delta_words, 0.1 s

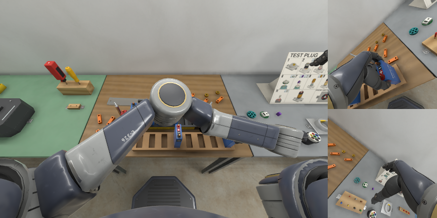R 563 273 346, 1 100 0, -1 0 100, 96, tips 15 -12 123, 21 106 124, 4 106 125, -13 107 122, -28 104 102. L 310 505 230, 0 100 0, 0 0 -100, 64, tips 15 -8 125, 23 -87 125, 6 -87 125, -10 -40 62, -21 -40 56. Base. Head 0 54. Camera 627, 0 81 58, 100 0 0

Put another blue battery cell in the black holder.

R right 0t500500500 L left 1 tipaway 0 close 15t501472496i499516499m500515497r500499496l500499496 B500500500
